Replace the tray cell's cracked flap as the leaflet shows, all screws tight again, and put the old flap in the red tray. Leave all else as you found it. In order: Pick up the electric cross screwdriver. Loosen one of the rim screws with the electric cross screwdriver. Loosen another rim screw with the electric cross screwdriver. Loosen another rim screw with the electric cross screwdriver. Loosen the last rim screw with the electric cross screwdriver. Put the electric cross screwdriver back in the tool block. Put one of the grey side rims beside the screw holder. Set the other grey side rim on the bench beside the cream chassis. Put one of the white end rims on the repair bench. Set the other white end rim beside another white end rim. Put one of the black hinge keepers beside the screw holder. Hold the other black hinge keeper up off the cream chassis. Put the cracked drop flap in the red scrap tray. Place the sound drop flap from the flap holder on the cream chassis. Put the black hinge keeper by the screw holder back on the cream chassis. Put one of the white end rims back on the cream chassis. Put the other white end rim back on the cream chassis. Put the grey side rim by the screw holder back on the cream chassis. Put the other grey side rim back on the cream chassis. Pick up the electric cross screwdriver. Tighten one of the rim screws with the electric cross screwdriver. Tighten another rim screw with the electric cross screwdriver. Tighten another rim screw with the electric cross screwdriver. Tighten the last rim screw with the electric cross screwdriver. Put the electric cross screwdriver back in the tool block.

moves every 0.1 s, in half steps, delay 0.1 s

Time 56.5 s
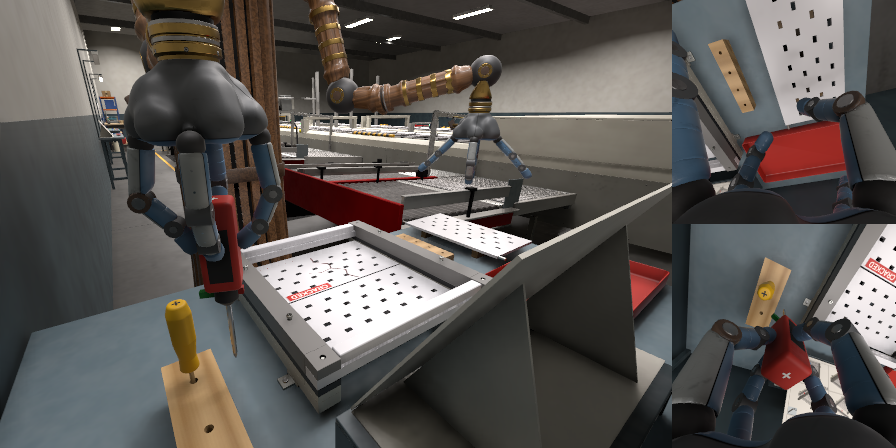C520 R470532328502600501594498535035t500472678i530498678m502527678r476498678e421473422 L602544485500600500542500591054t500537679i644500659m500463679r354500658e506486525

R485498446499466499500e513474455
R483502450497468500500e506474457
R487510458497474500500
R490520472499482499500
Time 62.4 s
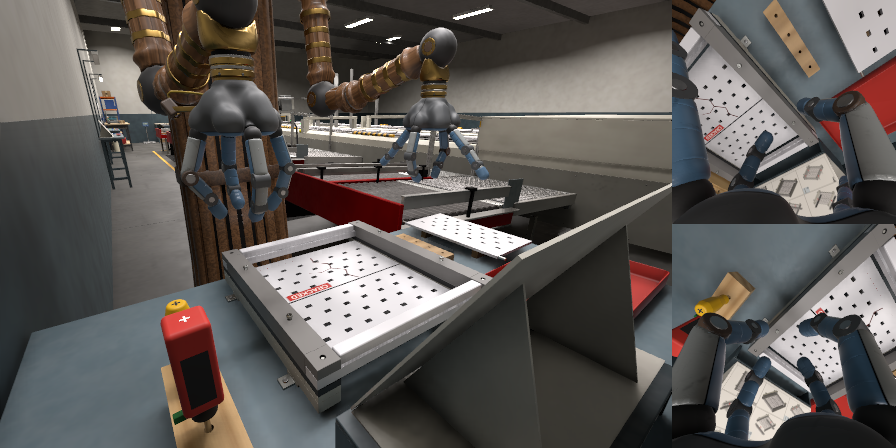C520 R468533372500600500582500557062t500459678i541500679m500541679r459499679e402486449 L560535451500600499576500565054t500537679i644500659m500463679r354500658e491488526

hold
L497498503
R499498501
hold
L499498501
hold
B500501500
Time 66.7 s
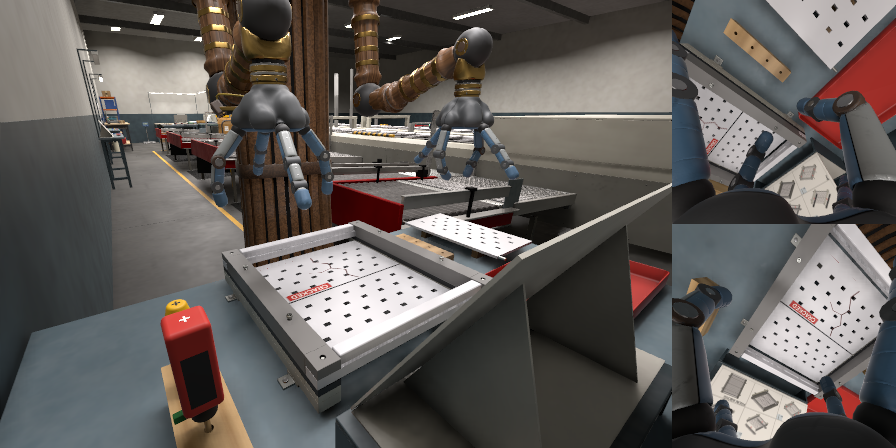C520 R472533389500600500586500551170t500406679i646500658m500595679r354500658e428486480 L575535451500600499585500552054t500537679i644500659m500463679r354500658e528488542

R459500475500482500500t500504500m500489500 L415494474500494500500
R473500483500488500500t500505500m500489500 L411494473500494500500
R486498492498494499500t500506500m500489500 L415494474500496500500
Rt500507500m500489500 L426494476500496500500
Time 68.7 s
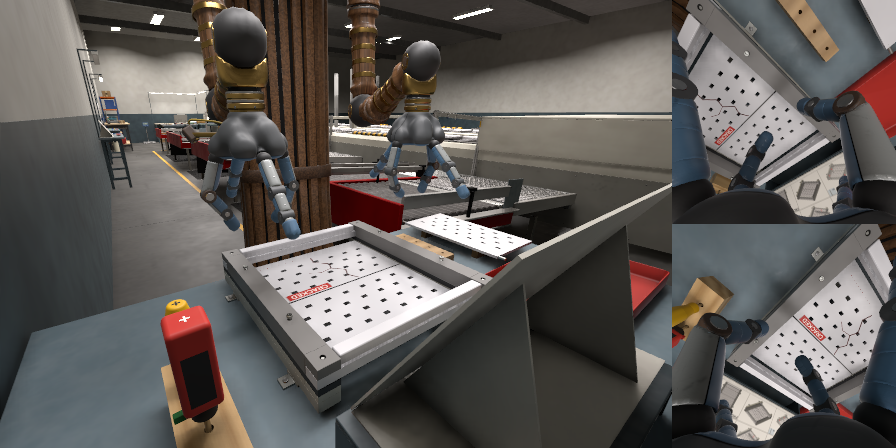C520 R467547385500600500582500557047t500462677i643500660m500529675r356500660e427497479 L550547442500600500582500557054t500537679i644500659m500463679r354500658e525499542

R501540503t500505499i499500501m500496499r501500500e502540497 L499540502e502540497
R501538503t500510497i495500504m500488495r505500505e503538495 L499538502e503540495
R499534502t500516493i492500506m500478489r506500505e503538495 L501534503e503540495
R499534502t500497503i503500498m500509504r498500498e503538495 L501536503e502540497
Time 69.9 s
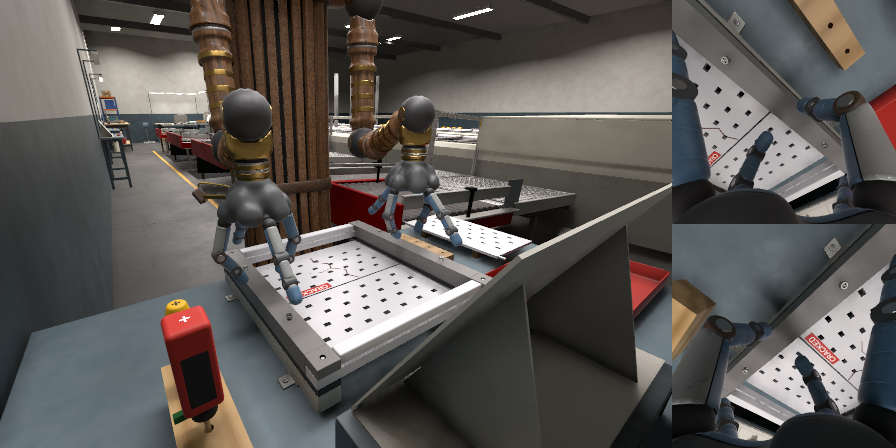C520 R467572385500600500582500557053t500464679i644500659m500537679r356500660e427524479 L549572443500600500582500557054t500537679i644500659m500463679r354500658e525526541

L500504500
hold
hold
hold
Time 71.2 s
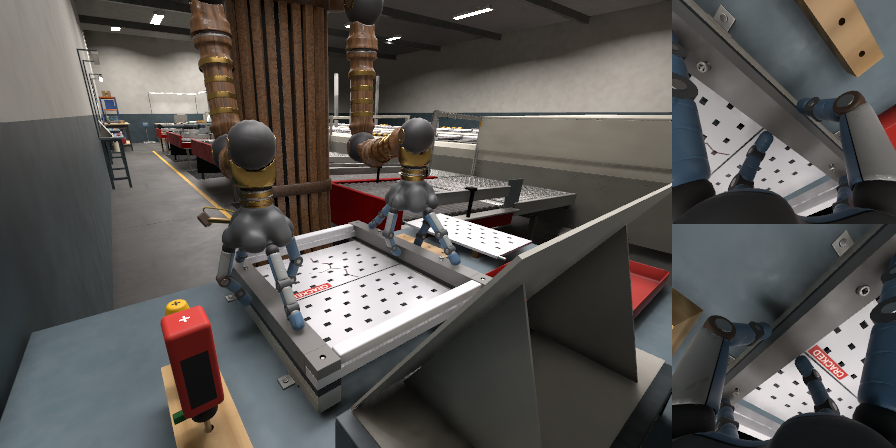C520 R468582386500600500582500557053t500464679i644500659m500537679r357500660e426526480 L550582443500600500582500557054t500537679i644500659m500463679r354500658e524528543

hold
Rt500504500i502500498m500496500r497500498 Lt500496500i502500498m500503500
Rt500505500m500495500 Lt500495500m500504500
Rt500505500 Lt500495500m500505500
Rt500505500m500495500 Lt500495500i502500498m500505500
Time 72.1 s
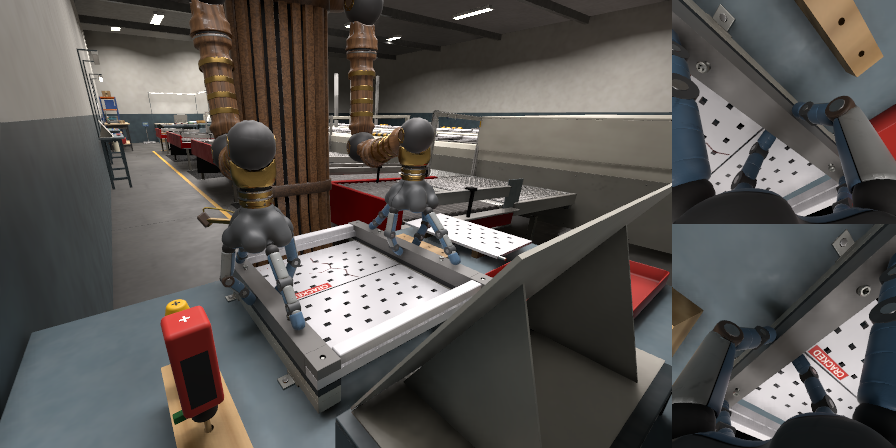C520 R468582386500600500582500557036t500473680i643500660m500529680r354500657e426526480 L550582443500600500582500557037t500528680i643500660m500471680r354500658e524528543

Rt500515491i498500501m500478488r507500506 Lt500490494i501500499m500515492r504500503
Rt500523486i495500504m500467479 Lt500481489i497500502m500527484r508500506
Rt500523486i493500506m500467479r508500506 Lt500476486i493500505m500533479r508500506
Rt500523487i492500506r508500506 Lt500477487i491500507m500532480r508500506
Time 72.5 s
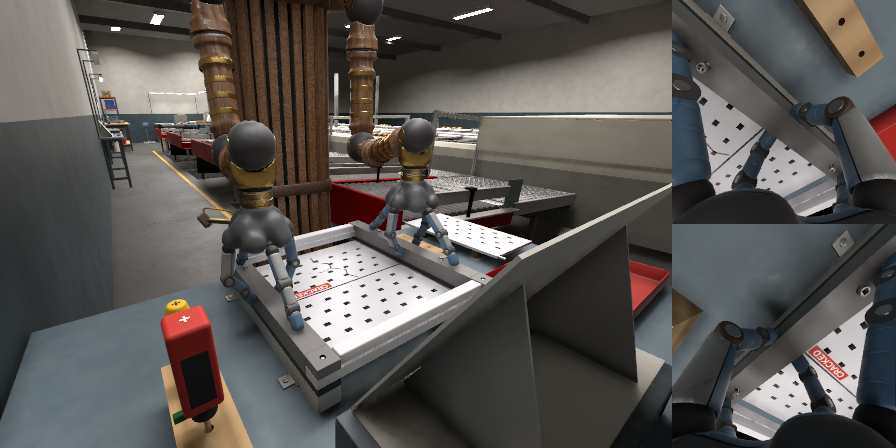C520 R468582386499600500582500557033t500474678i640500663m500527678r359500661e426526480 L550582443500600500582500557034t500526678i640500663m500473678r359500661e524528543

R499496502i491500507m500467480 L499496502i491500507r508500506
R499490502r508500506 L499490502i491500507
R499480502 L499482502i491500507
R501470503i490500507 L499472502
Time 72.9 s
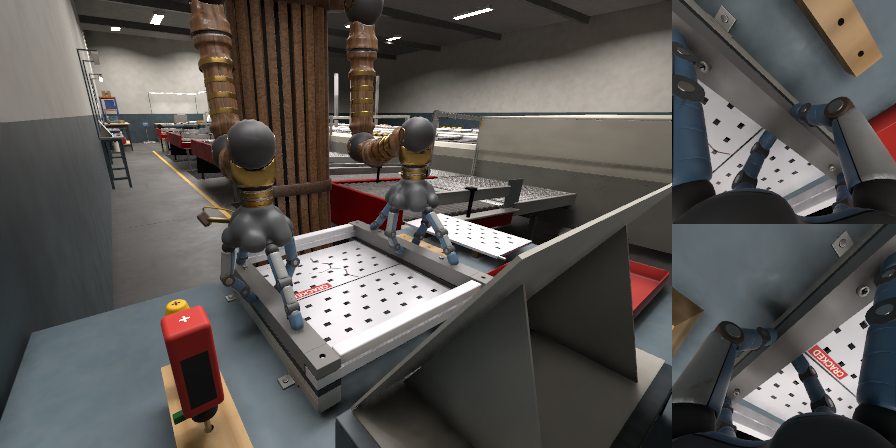C520 R468581386500600500582500557033t500474678i639500664m500527679r359500662e426526480 L550581443500600500582500557034t500526678i638500664m500473678r359500661e525528543

R498458503 L500460504
R491444504 L505444510
R477440507500498500500i492500506 L514440523
R448452513500496500500 L529452548
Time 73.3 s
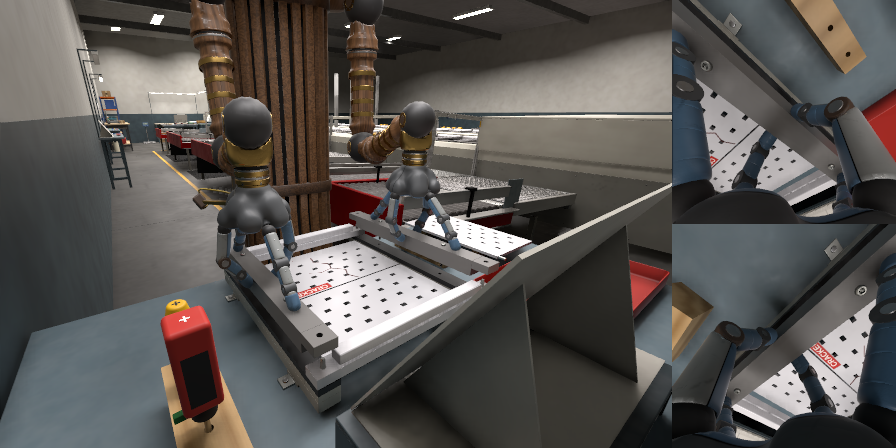C520 R465570386500600500582500558033t500474678i639500664m500527679r359500662e426525480 L551570445500600499582500557034t500526678i638500664m500473678r359500661e525528543

R419468518500494500500 L542468573
R402484522500494500500i491500507m500467479 L552484588
R397496523502494501500 L554500592
R398510522502494501500 L552516588502498501500
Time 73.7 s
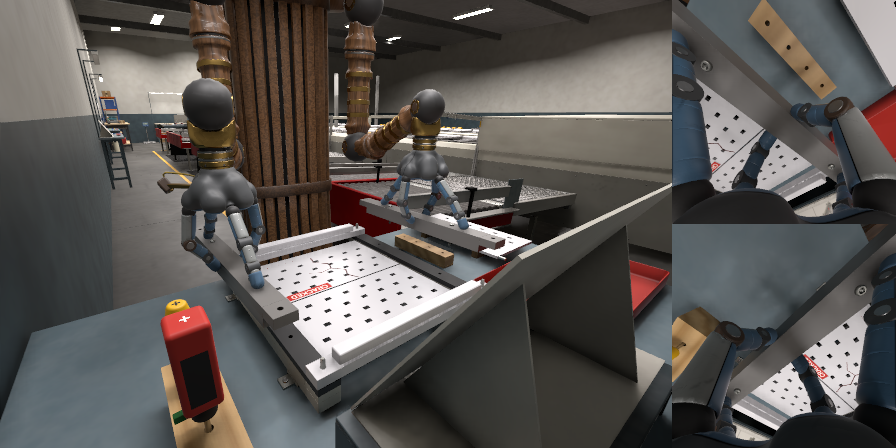C520 R442566391500600500578500562033t500474678i637500665m500527679r359500662e419527487 L564567465500600499582501557034t500526678i638500664m500473678r359500661e518528553

R411526518500494500500 L546532575
R441552513 L529556548
R470572507 L514570523
R489582503501500503500 L505560508
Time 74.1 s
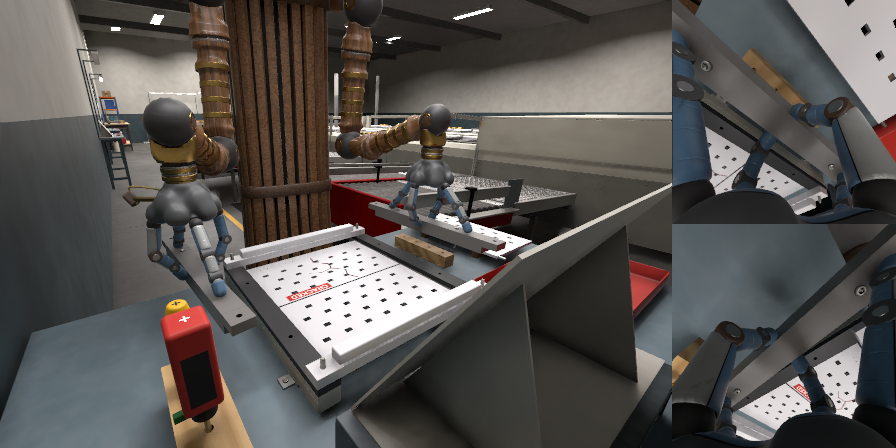C520 R431578393501600500577499564033t500474678i637500665m500527679r359500661e414528494 L569578474499600500582501558034t500526678i638500664m500473678r359500661e513527560

R499578502 L501544503
R501562503 L498530503
R501542503 L498518503
R501526503
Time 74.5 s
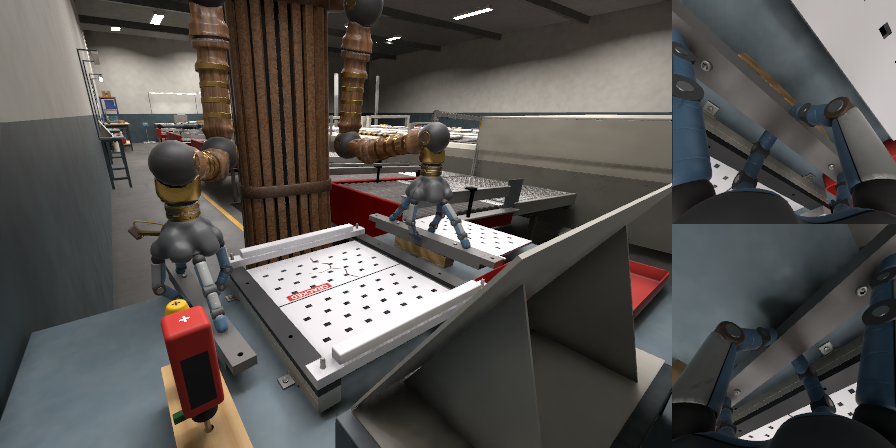C520 R430593393500600501577500564033t500474678i637500665m500527679r359500661e413528495 L569586474499600500582500558034t500526678i639500664m500473678r359500661e512527561

R501516503
R502506501
hold
hold
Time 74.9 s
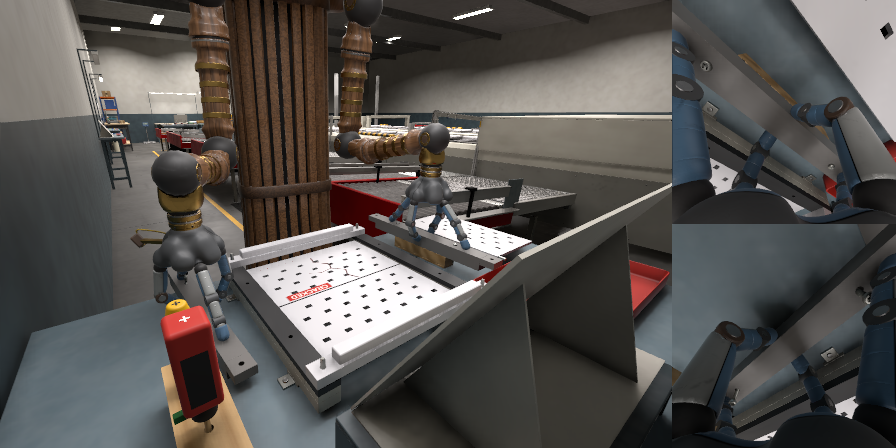C520 R430595393499600501577500564033t500474678i637500665m500527679r359500661e413528495 L569586474499600501582500558034t500526678i639500664m500473678r359500661e513527560

R501502503t500521488i492500506m501469481r505500504 L499502502t500480489m501529483r505500504
Rt500510495i498500502m500485493r503500502 Lt500491495i497500502m500514493r503500502
Rt500499500i500501500m500501500r501500500 Lt500501500i501500500m500499500r501500500
Ri499500500r501500500 Lr501500500
Rt500499500i499500500m500502500 Lt500501500m500499500r500500501
Rt500499499r500500501 Lt500502500i501500499m500498500r501500502
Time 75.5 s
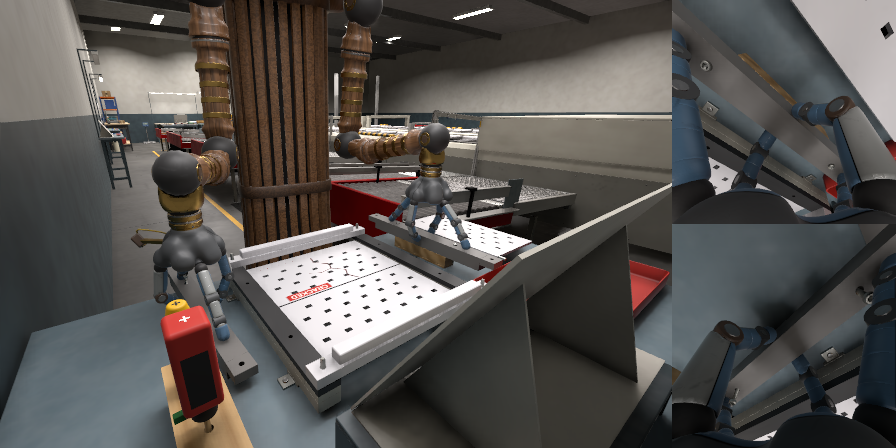C520 R430595393499600501577500564038t500472679i638500665m500530679r358500660e413528495 L569586474499600500582500558038t500528679i640500663m500471679r358500660e512527560

Rt500497499m500503499r499500500 Lt500503500i498500502m500497500r501500501
Rt500493500i504500496m500505500r499500500 Lt500508500i502500499m500493500r499500499
Rt500494500i505500496r498500498 Li503500497r497500498
Rt500497500i506500495r497500498 Lt500504500i502500498
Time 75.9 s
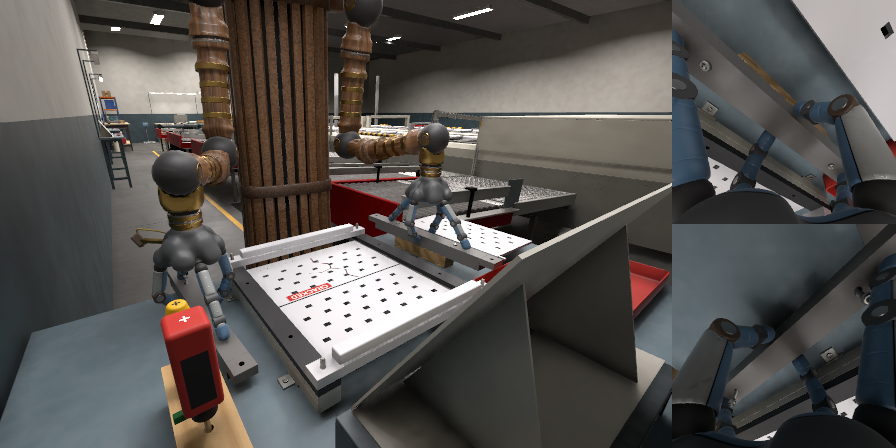C520 R430595393499600501577500564049t500466679i638500664m500534679r356500660e413528495 L569586474499600500582500558051t500536679i641500662m500465679r356500659e512527560

Ri509500491 Li504500497r497500498
R498486503i509501492 L499492502i505500496r499500499
R499466502i508501492 L499480502
R499444502i506500495 L501464503i503500497r499500499
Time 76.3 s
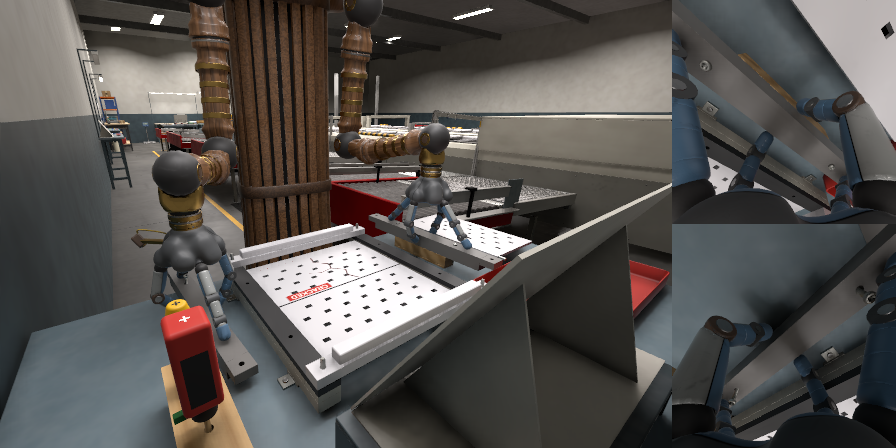C520 R431592393500600500577500564050t500465678i645500658m500535679r354500658e413528495 L569584474499600500582500558054t500537679i645500659m500464679r356500659e512527560

R502426501i502500498 L501454503
R515422498500506500500i501500499 L499450502
R534428495500514500500i499500501 L499450502
R553448490500522500500 L502458501
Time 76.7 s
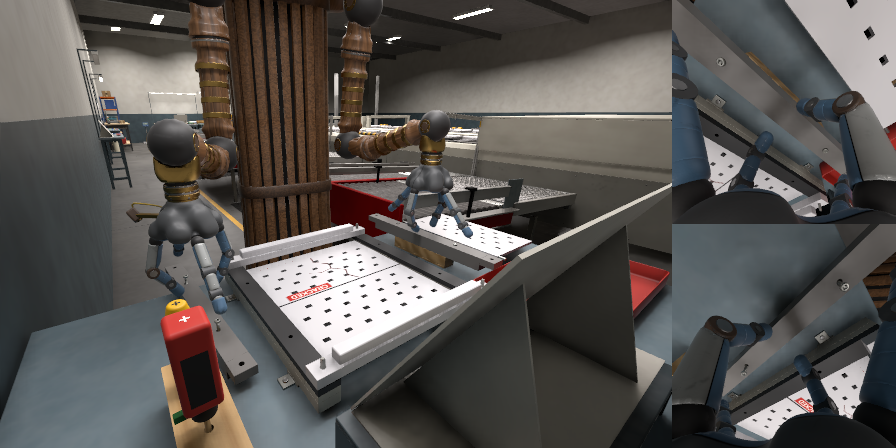C520 R434576392500600499580501560050t500465678i647500657m500535679r354500658e415528493 L569574474500600500582500558054t500537679i644500660m500464679r356500659e514527559

R572472486503530499500 L502468501
R580488484503536499500 L501480503
R583494483500536500500 L499492502
R582496485500536500500
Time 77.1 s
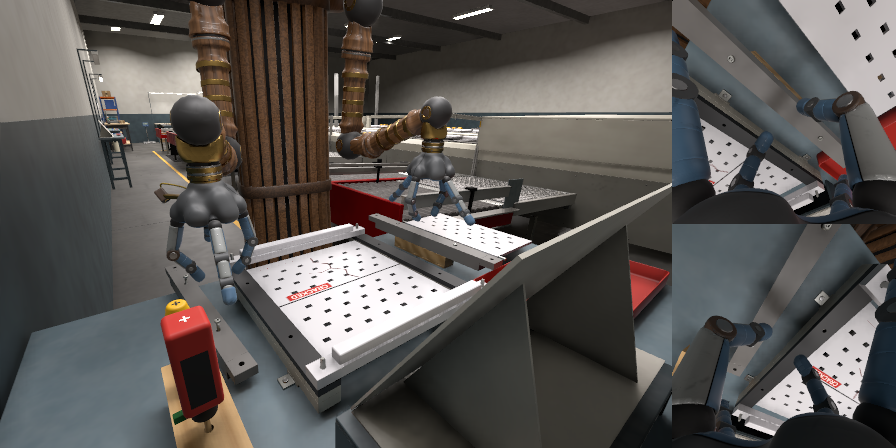C520 R449572389500600500592500540050t500465678i646500657m500535679r354500658e421527485 L569569474500600500582500558054t500537679i644500660m500464679r356500659e515528558

R582498485498536499500
R582498485498534499500
R582498485499534497500
R582498485499536497500
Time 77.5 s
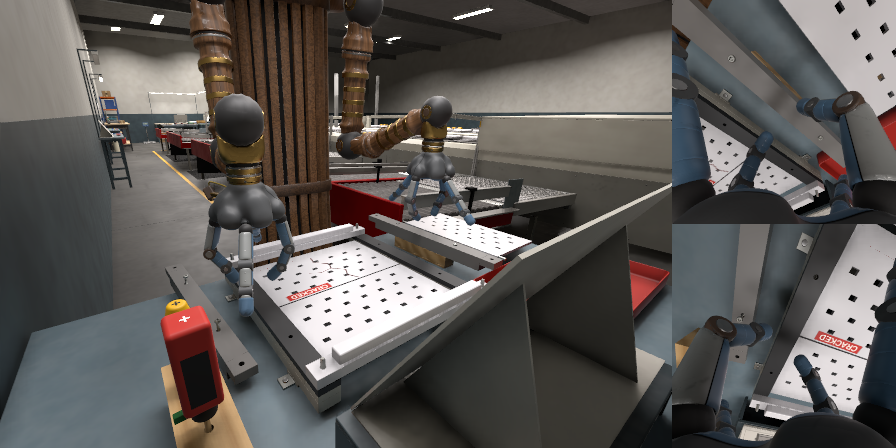C520 R468572385499600500599501513050t500465678i646500658m500535679r354500658e428525477 L569569474500600500582500558054t500537679i644500660m500464679r356500659e515528558

R582498485500536500500
R583498483500534500500
R581498482498534499500
R580498484498536499500e554480472
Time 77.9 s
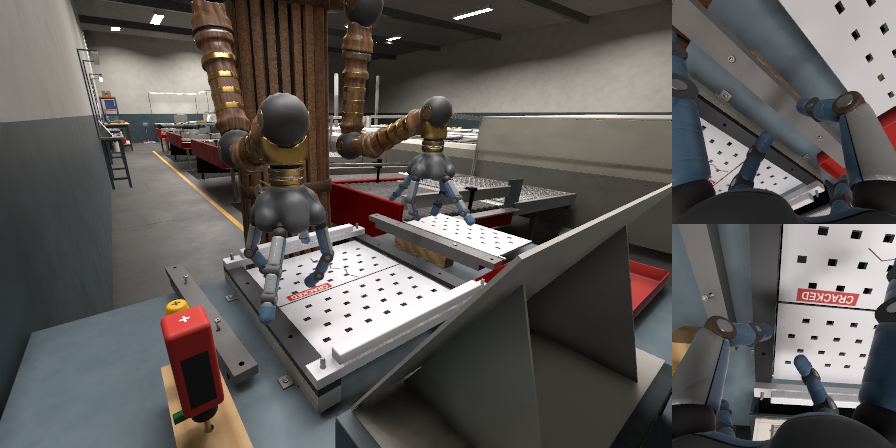C520 R489572381499600500598501481050t500465678i646500658m500535679r354500658e438521469 L569569474500600500582500558054t500537679i644500660m500464679r356500659e515528558

R582496485499536497500
R582496485499534497500
R580498484498534499500
R582498485498536499500
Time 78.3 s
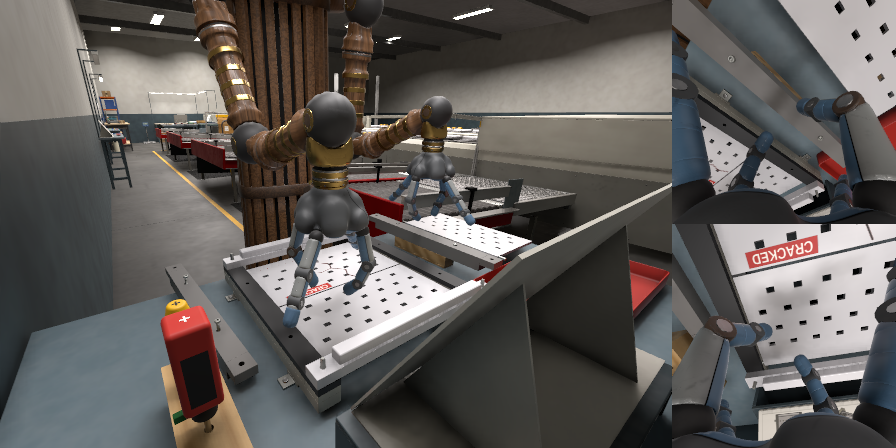C520 R505572377499600501591501458050t500465678i646500658m500535679r354500658e451515463 L569569474500600500582500558054t500537679i644500660m500464679r356500659e515528558

R580496484498536499500
R580496484498534499500
R580498484498534499500
R578500484497534498500
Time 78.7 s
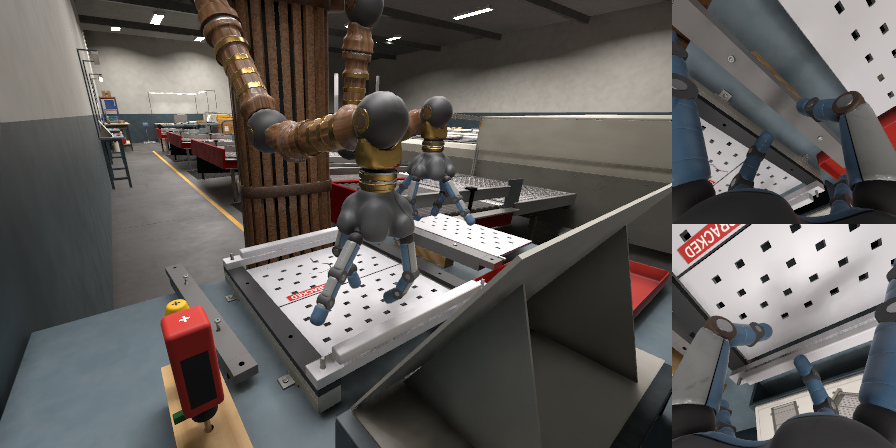C520 R527572373499600501573501431050t500465678i646500658m500535679r354500658e464505456 L569569474500600500582500558054t500537679i644500660m500464679r356500659e514528558

R572506486498532496500
R556518490499524497500
R532532494498516499500
R511538497
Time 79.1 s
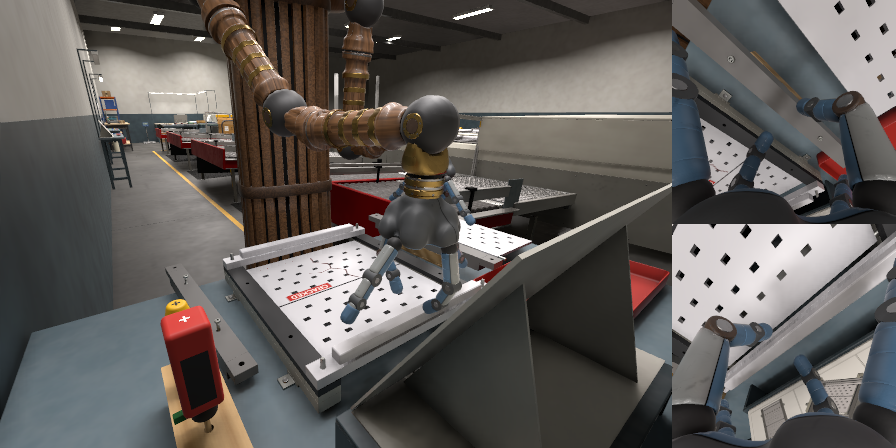C520 R539576370499600501559501419050t500465678i646500658m500535679r354500658e474496450 L569569474500600500582500558054t500537679i644500660m500464679r356500659e514528558

R498534499 L497498501
R496520500499500497500
R497506501
hold
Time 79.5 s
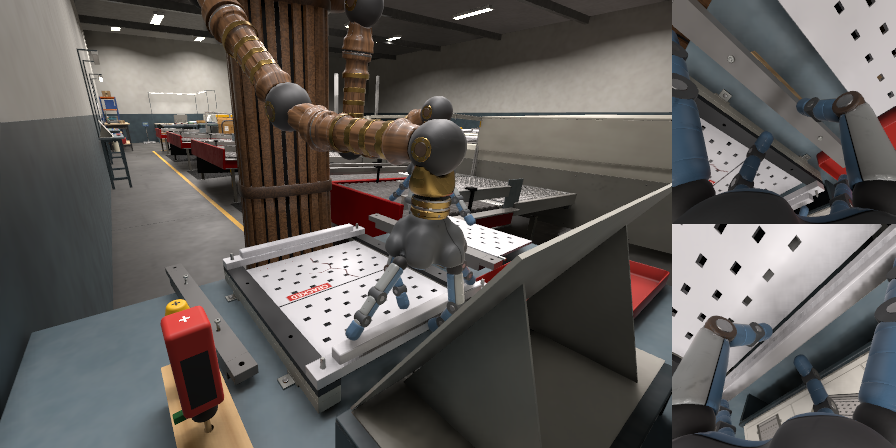C520 R540582370499600500557501418050t500465678i646500658m500535679r354500658e474495449 L569569474500600500582500558054t500537679i644500660m500464679r356500659e514528558

hold
hold
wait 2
R496498500
hold
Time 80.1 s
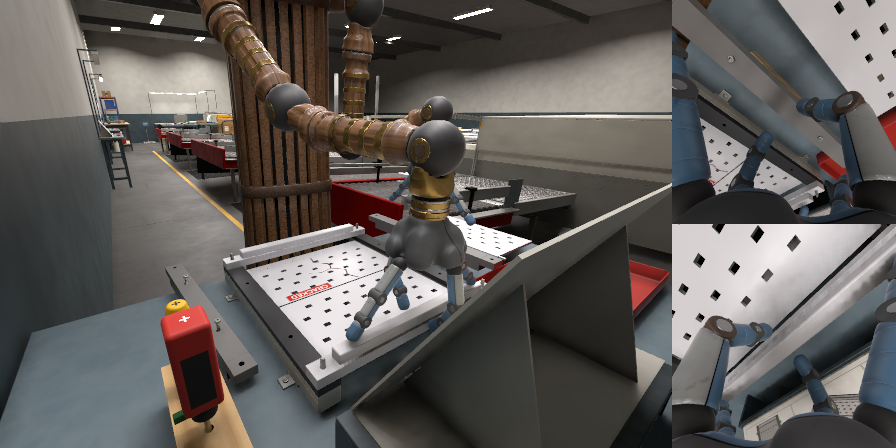C520 R540582370500600500557500418050t500465678i646500658m500535679r354500658e474495449 L569569474499600500582500558054t500537679i644500660m500464679r356500659e514528558

hold
R496498502m500498500
Rt500504501m500495500
Rm500494500
Rt500505500m500494500
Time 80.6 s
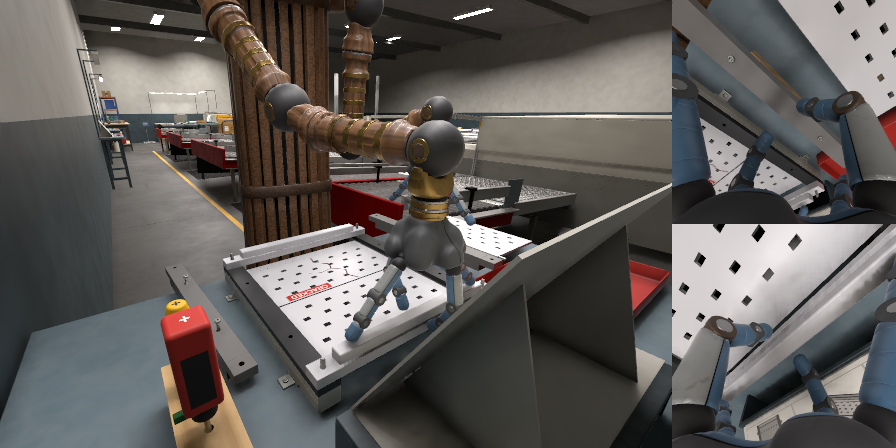C520 R540582370500600500557500418043t500468679i646500658m500531679r354500658e474496449 L569569474499600500582500558054t500537679i644500660m500464679r356500659e514528558

Rt500506500m500494500
Rt500506500m500494500
Rt500505500m500494500
Rt500506500m500494500
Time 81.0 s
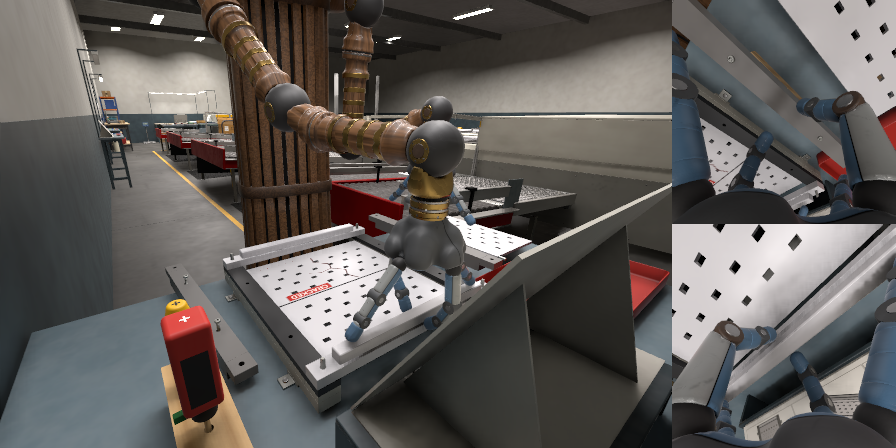C520 R540582370500600500557500418029t500475679i646500658m500524679r354500658e474496449 L569569474499600500582500558054t500537679i644500660m500464679r356500659e514528558

Rt500506500m500494500
Rt500506499m500494499
Rt500501499m500493499
Rt500507496i499500501m500489494r501500501
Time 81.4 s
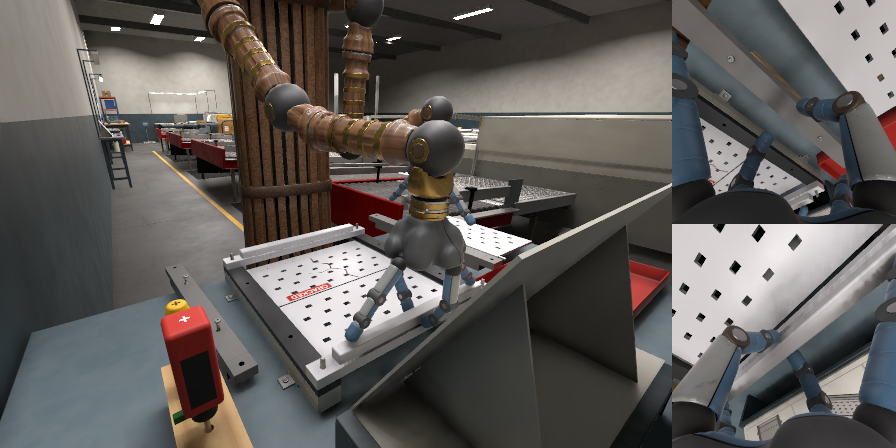C520 R540582370500600500557500418021t500479679i646500658m500519680r354500658e474496449 L569569474499600500582500558054t500537679i644500660m500464679r356500659e514528558

Rt500516491i496500504m500477486r506500505
Rt500525485i492500507m500468477r508500506
Rt500525485i491500507m500467477r508500506
Ri492500507r508500506
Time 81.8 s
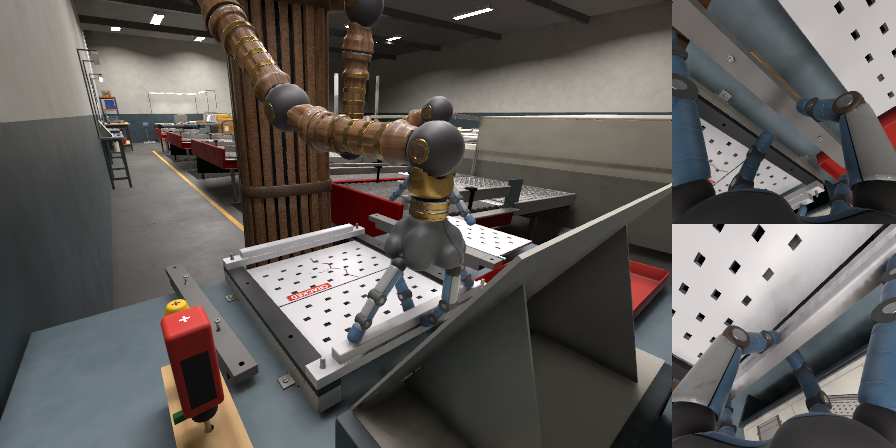C520 R540582370500600500557500418017t500481679i641500662m500518679r360500662e474496449 L569569474499600500582500558054t500537679i644500660m500464679r356500659e514528558

Ri492500506m500467476r508500506
R497492501
R497486501
R499478502
R498470503
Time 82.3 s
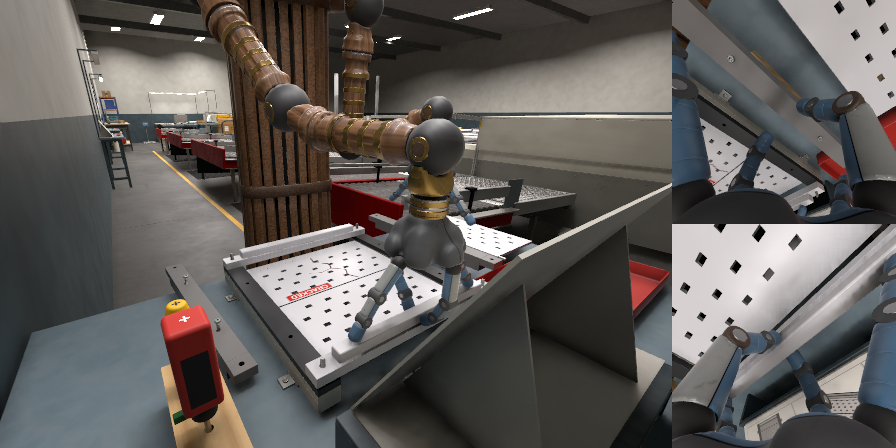C520 R540580370500600500557500418017t500481679i640501662m500518679r361500663e474496449 L569569474499600500582500558054t500537679i644500660m500464679r356500659e514528558

R496462502
R496460502
R490462505500498500500
R479468508500494500500
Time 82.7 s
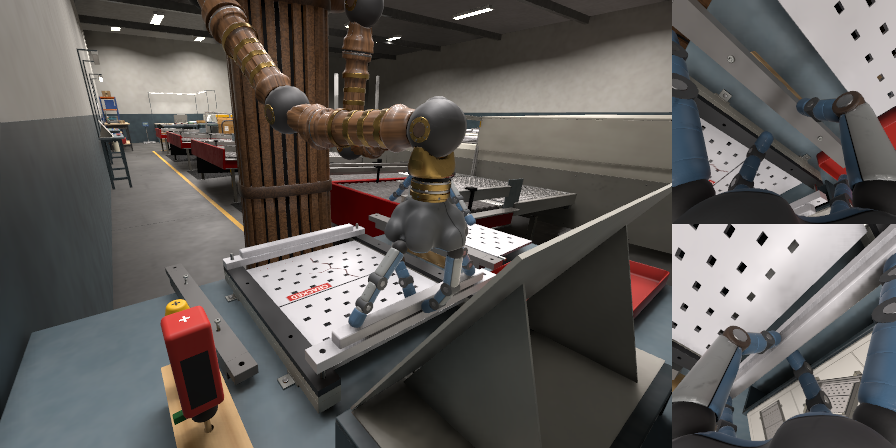C520 R540573370500600500557500418017t500481679i640501662m500518679r361500663e473498451 L569569474499600500582500558054t500537679i644500660m500464679r356500659e514528558

R455478519500486500500
R429488532500476500500
R410494539500472500500
R404498542502470501500
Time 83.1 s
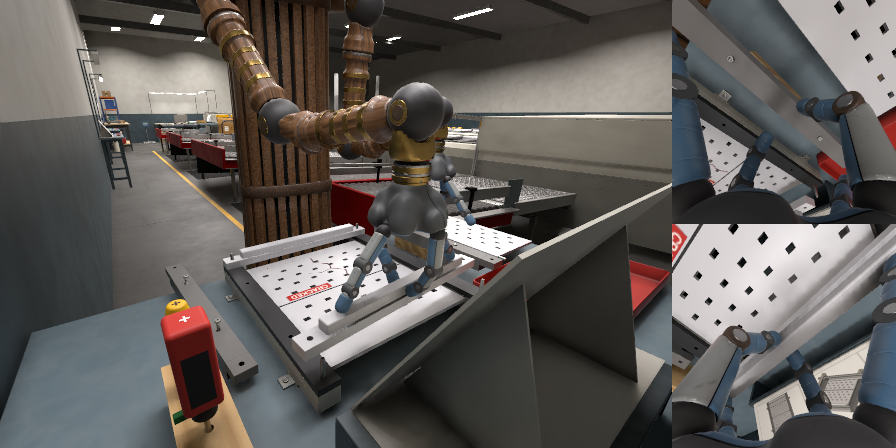C520 R526569376501600499570499429017t500481679i640501662m500518679r361500663e462509460 L569569474499600500582501558054t500537679i644500660m500464679r356500659e514528558

R402500545502468501500
R403502544502468501500
R403502544501468503500
R403500544501468503500
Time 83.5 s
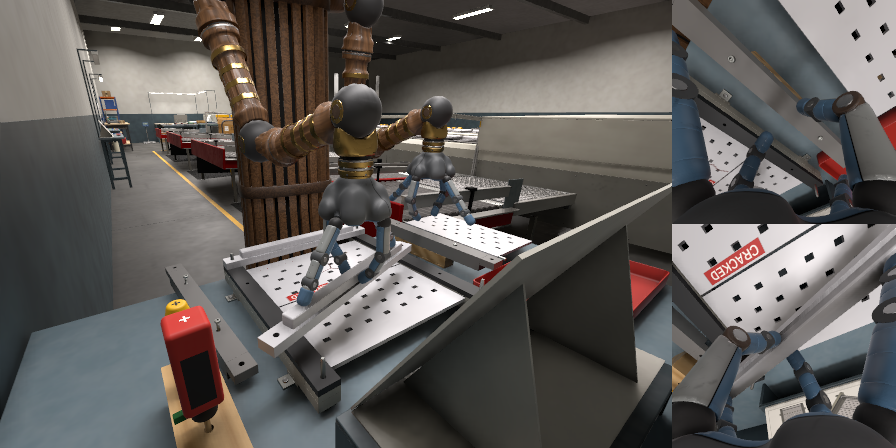C520 R504569386501600499586499449017t500481679i640501662m500518679r361500663e445520470 L569569474499600500582501558054t500537679i644500660m500464679r356500659e515528558

R401500543502468501500
R400500544503468502500
R403500544501468503500
R402500541502468501500
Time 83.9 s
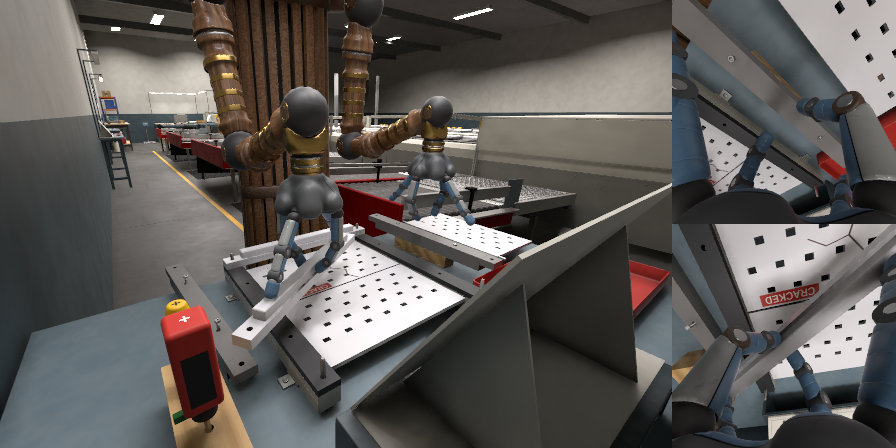C520 R485569394501600499595499469017t500481679i640501662m500518679r361500663e429526482 L569569474499600500582501558054t500537679i644500660m500464679r356500659e515528558

R399500534502466501500
R398500529501466503500
R397500519501466503500
R396500509502466501500i492499506m500466475r508500506
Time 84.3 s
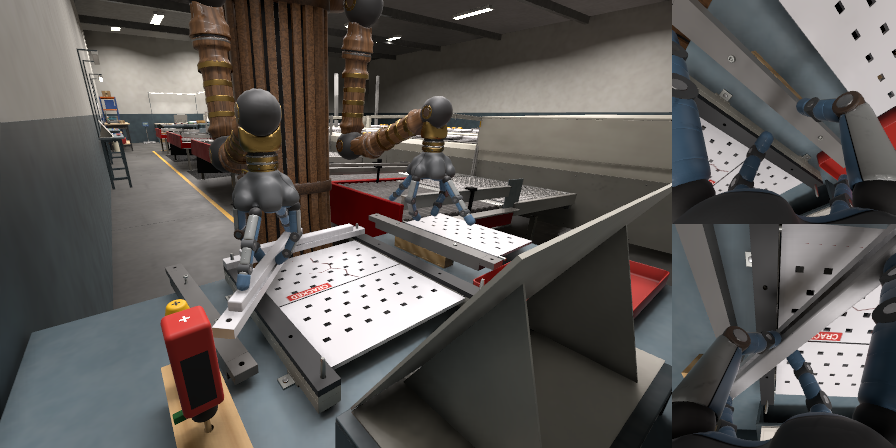C520 R460569401500600499600500499017t500481679i640501662m500518679r361500663e417528493 L569569474499600500582500558054t500537679i644500660m500464679r356500659e515528558

R396498497502466501500
R397498488501466503500
R398498479501466503500
R399498473499466502500
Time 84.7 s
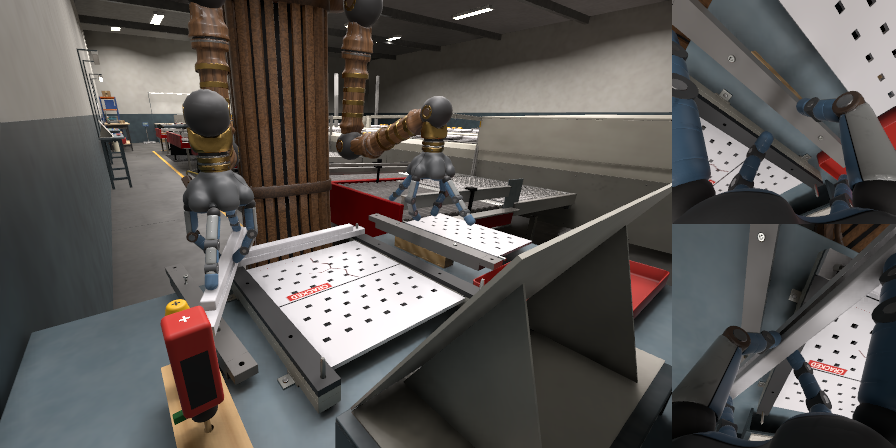C520 R440569400500600500597500523017t500481679i640500662m500518679r361500663e413528496 L569569474500600500582500558054t500537679i644500660m500464679r356500659e515528558

R401498474499466502500
R401496474499466502500
R402502473499466502500
R405512475499468502500
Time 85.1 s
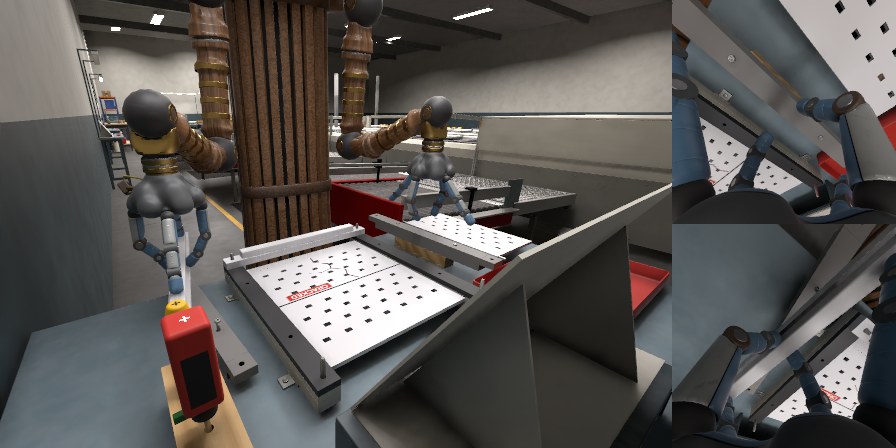C520 R415570392501600500586499551017t500481679i640500662m500518679r361500663e413528493 L569569474500600500582500558054t500537679i644500660m500464679r356500659e515528558

R425530480499476502500
R453554488499484502500
R477570495499492502500
R493576500
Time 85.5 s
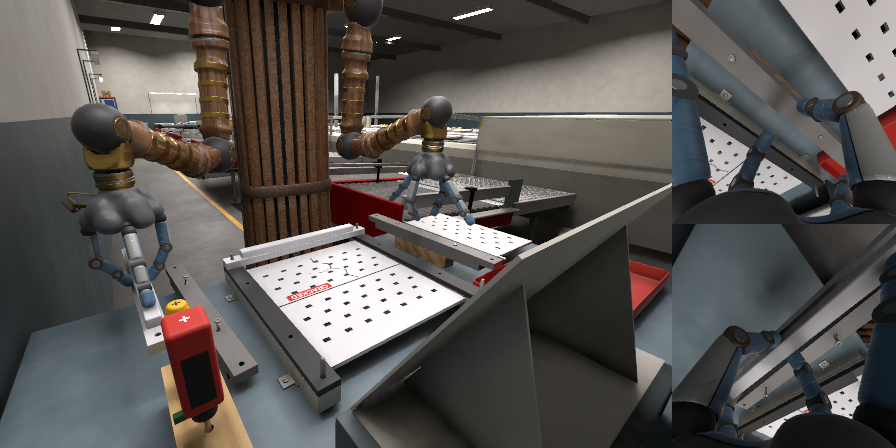C520 R402582389501600501578499563017t500481679i640500662m500518679r361500663e413528491 L569569474500600500582500558054t500537679i644500660m500464679r356500659e515528558

R501564503
R503546502
R503532502
R503522502
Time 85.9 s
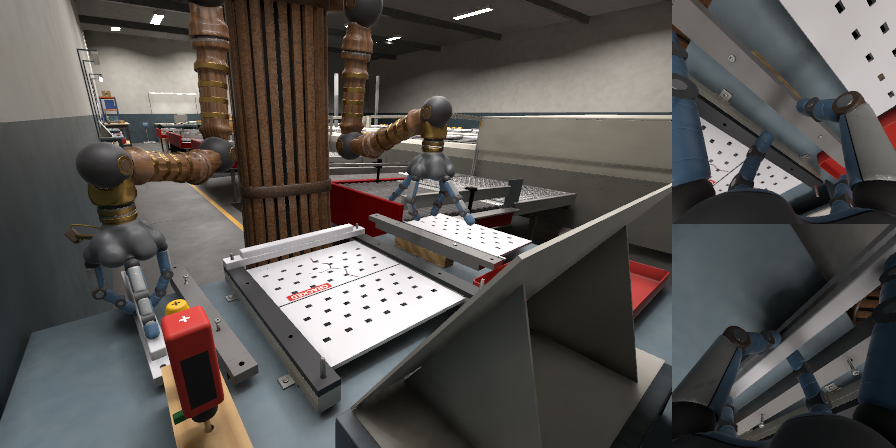C520 R402594389501600500578499563017t500481679i640500662m500518679r361500663e412528492 L569569474500600500582500558054t500537679i644500660m500464679r356500659e515528558

R503510502
R501500503
hold
hold
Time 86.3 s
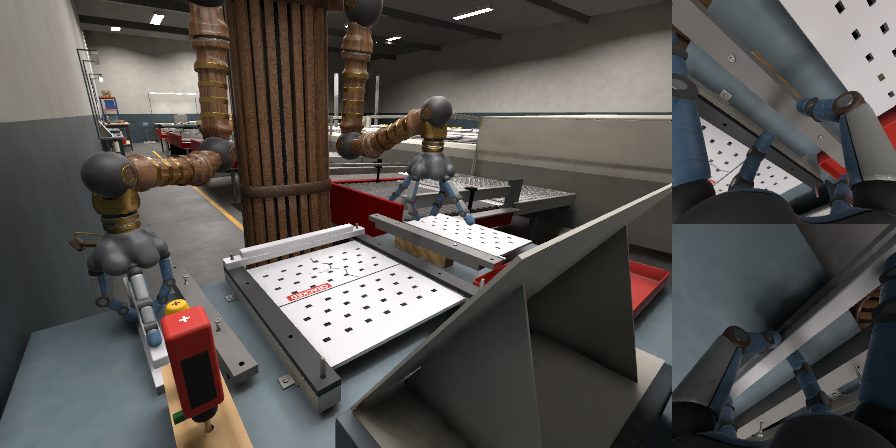C520 R403595389500600500578500563017t500481679i640500663m500518679r361500663e412528492 L569569474500600500582500558054t500537679i644500660m500464679r356500659e515528558

R501502503t500515491i495500504m500476485r505500504
Rt500504498i499500501m500494497r501500501
Rt500499500i499500500m500501500r501500500
Rt500499500i499500500m500502500r501500500
Rt500499500m500502500
